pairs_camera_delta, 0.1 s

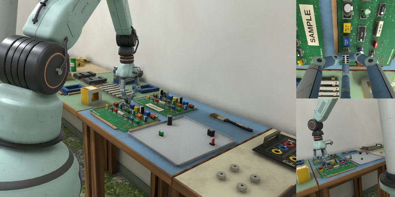R -90 -9 1160, -1 96 29, -98 4 -17, 14, tips 0 -16 146, 14 8 146, -12 7 146. Base. Camera 411, 3 -95 -31

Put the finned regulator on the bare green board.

position x=+0 y=+5 z=+1 rotation rx=+0.2 ry=+0.1 rz=+0.2 grip=-14 thumb thumb_x=+0 thumb_y=+9 thumb_z=-4 index index_x=-9 index_y=-8 index_z=-6 middle middle_x=+7 middle_y=-4 middle_z=-4
